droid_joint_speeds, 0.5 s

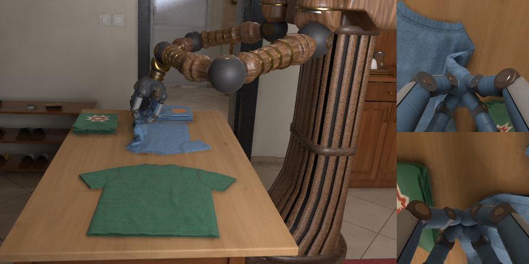R joints 44 77 -99 115 51 -81 -57, 709 -137 60, 42 0 -91, -60 75 -28, 3, tips 0 -13 174, 9 -2 173, 2 10 174, -10 -3 173. L joints 42 80 -93 114 62 -85 -54, 692 120 105, 32 0 -95, 57 80 19, 5, tips 0 14 175, 6 2 171, 1 -11 174, -8 -1 173. Torso joints 249. Base. Camera 661 1616 584, -13 -94 -33, -99 11 5

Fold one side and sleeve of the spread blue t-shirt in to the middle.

[-0.10, 0.03, 0.10, -0.25, 0.32, -0.03, -0.20, 1.00, 0.000, 0.000, 0.000, 0.000, 0.000, 0.000, 0.000, 0.000, 0.000, 0.000, 0.000, 0.000, -0.16, 0.04, 0.07, -0.44, 0.25, 0.02, -0.29, 1.00, 0.000, 0.000, 0.000, 0.000, 0.000, 0.000, 0.000, 0.000, 0.000, 0.000, 0.000, 0.000, -0.002, 0.000, 0.000, 0.000]
